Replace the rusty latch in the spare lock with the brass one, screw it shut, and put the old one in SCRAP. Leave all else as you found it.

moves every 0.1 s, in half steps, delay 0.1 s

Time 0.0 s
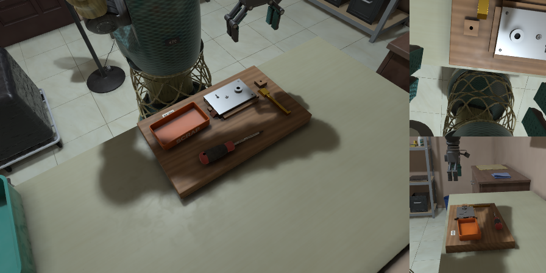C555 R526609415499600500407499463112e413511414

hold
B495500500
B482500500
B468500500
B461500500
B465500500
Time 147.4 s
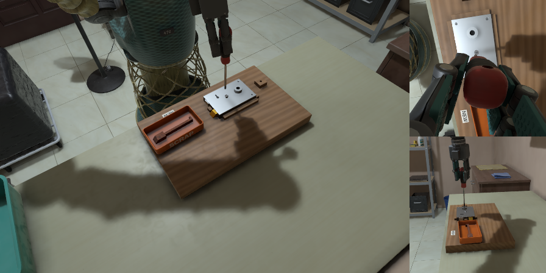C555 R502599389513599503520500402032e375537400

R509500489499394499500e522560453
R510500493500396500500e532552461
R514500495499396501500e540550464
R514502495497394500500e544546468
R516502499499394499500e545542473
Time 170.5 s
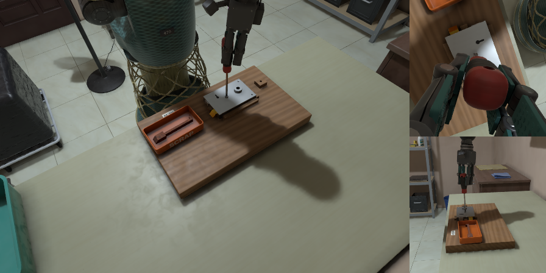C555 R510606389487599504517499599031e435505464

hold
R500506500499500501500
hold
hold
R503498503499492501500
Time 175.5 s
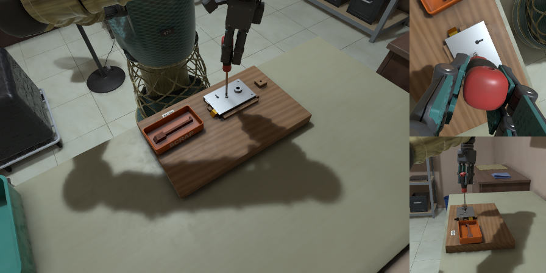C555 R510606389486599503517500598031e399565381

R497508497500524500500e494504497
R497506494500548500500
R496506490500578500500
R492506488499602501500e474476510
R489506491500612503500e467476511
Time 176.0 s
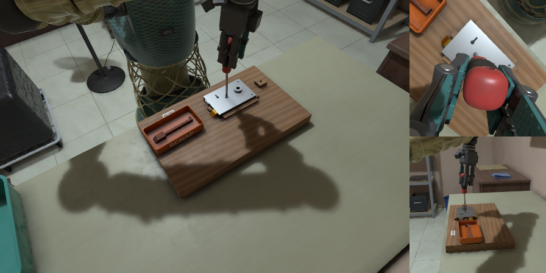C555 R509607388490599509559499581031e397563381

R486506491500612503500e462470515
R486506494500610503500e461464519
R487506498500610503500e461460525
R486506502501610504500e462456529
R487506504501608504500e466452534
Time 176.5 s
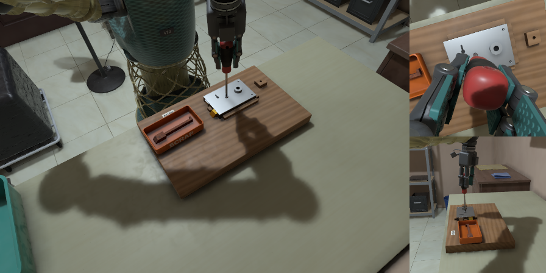C555 R506607386504599514599498488031e385555386

R487506506501606504500e471448537
R490506509503608503500e477444543
R491506511503608503500e485438549
R494506511503604503500e494436554
R498506513503602503500e504432558
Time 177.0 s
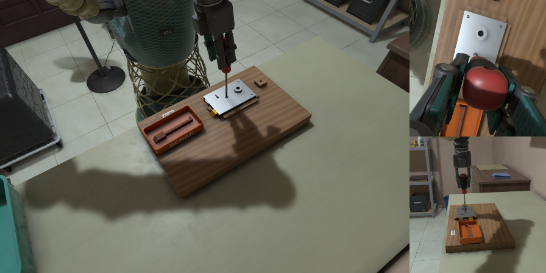C555 R503607388514599505542499409031e377540397

R499506514503602503500e515430567
R502508514503604500500e526426576
R505508514501606501500e540426583
R506508513503608503500e555428588
R509508513503610503500e569430597
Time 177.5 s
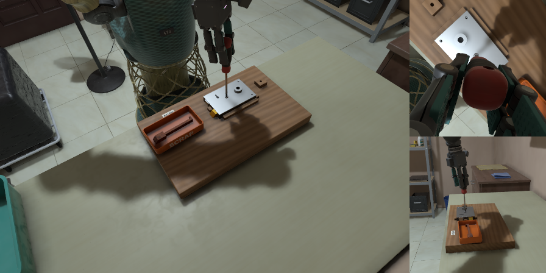C555 R503607392513599492447500415031e381520416

R512508511501612501500e581436602
R512510508501614501500e593446602
R514510504501614501500e600458599
R514510501501614501500e603470593
R513510496501616501500e606482587
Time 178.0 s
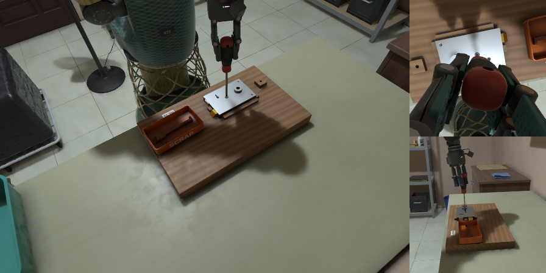C555 R507607394500599486400501506031e402505443

R512510495501614501500e604494576
R510510493501608501500e596502564
R507510493501592501500e562508527
R505510493500568500500e533510500
R499510496500536500500
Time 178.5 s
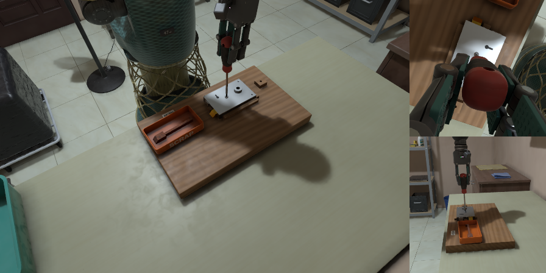C555 R510607392488599492445500584031e425503460

R499510499500514500500
hold
hold
R500510497500518500500
R502512496500530500500e509504495
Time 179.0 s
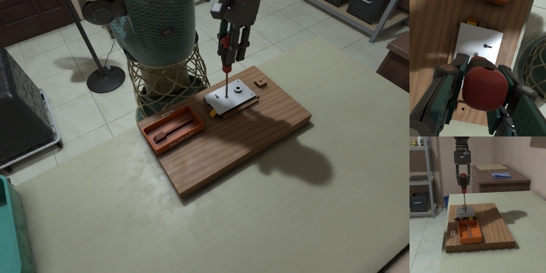C555 R509607392488599494454500589031e426503460

R503512494500536500500e502506482
R502512493501538499500e508506490
R499512496500526497500e510504502
R500512500e508500506
Re507500505
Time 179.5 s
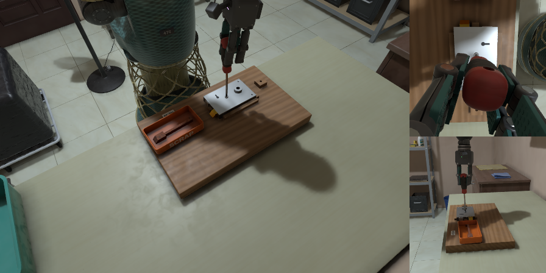C555 R510607391487599497476500597031e427504458

hold
R500510500500504500500
R500508500500494500500
R500504503500484500500
R500496503499486499500
R500486503
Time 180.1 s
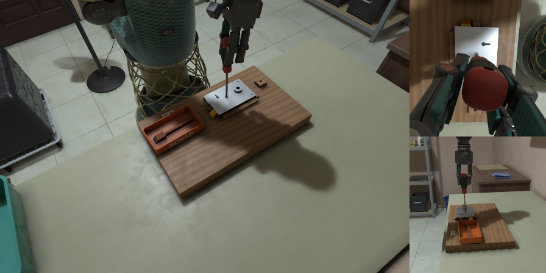C555 R510607391487599496471500596031e427504458

R501470501e490496501
R503458497499498501500e490498498
R517450480500490500500e498504486
R530446459503480497500e501512462
R521462430509478481500e463520420
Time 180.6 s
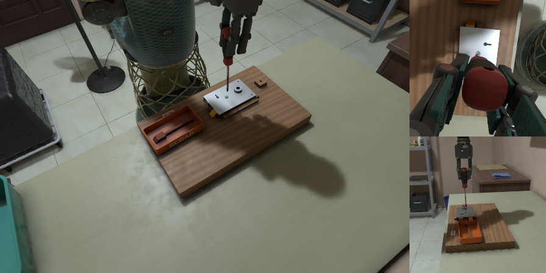C555 R511598389488599495465501594031e424503457

R499484409517482463500e418526388
R472502404525490447500e396528391
R459514410530496441500e394528410
R454530420530498441500e395536414
R454546423530500441500e403548410
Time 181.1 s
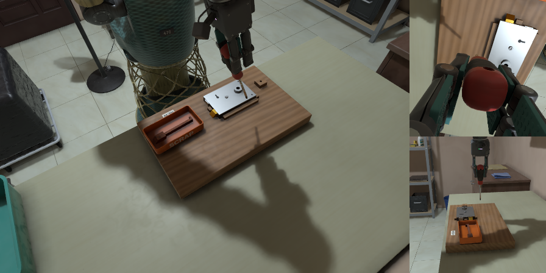C555 R510594367524596513453500588031e404510432

R457562428531500442500e411564405
R462574437530500443500e416580398
R469584445531502445500e408606386
R474590453530502446500
R481594461527500452500
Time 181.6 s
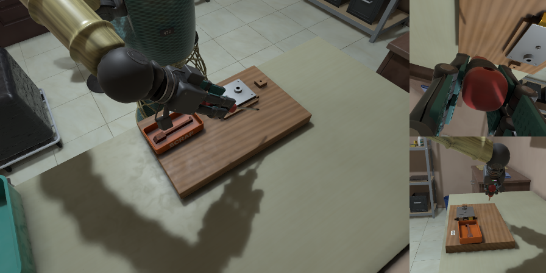C555 R499611349568564537452500588031e380530405

R486588470523500457500
R495580480519502464500
R498572486514502471500
R499562493509500483500
R501554499505500493500
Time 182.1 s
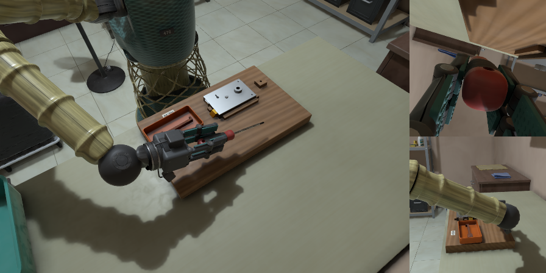C555 R496635341585526545453500588031e364565383

R501542501
R500532500
R500522500
R501514501
hold
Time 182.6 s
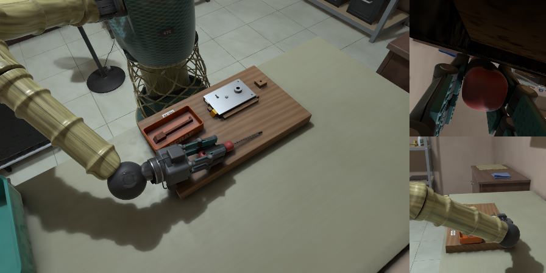C555 R496646340586522546453500588031e364573379

hold
R501502501499500501525
hold
hold
hold
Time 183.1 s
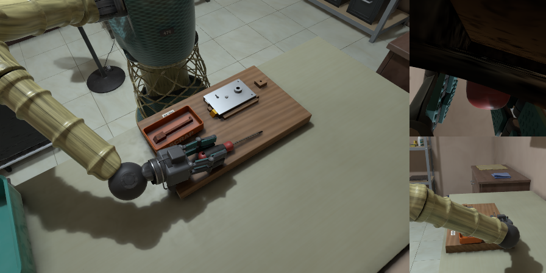C555 R496646340586522546453501588053e364574379

R500498500
R500488500
R501470501
R500442503
R501422507497496506500
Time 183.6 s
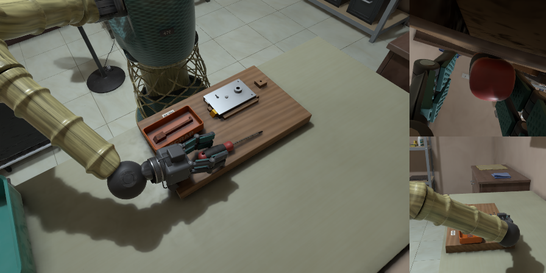C555 R496643340586522546453500588056e364572379

R505414520486488518500
R511418533474478528500
R513428542471472534500
R511442539474470534500
R507456532479472530500
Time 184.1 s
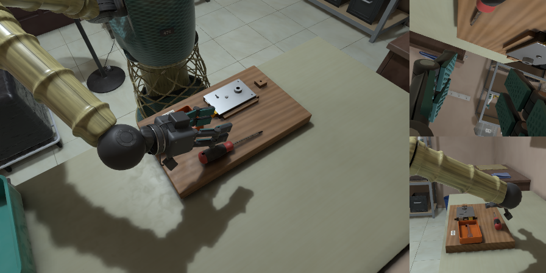C555 R498622347573544552441504580056e373549390

R507466526485476525500
R506478519491482517500
R504488510495488510500
R500496506
R500498503499498501500
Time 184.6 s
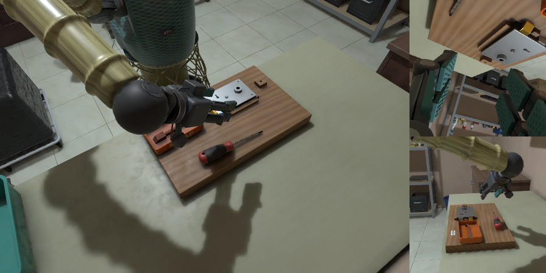C555 R499614353552564557426500567056e387537398

hold
hold
hold
hold
hold
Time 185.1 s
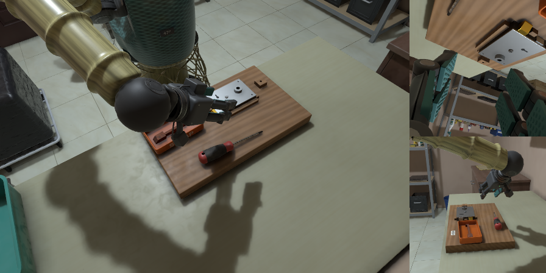C555 R499613353551564557425500567056e388537399

hold
hold
hold
hold
hold
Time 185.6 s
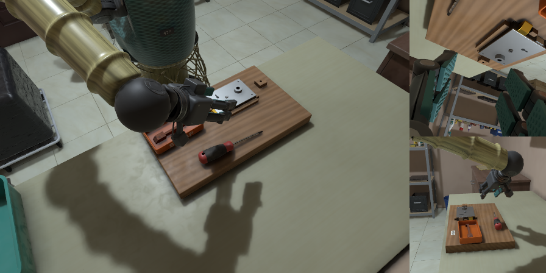C555 R499613353551564557425500567056e387537399

done
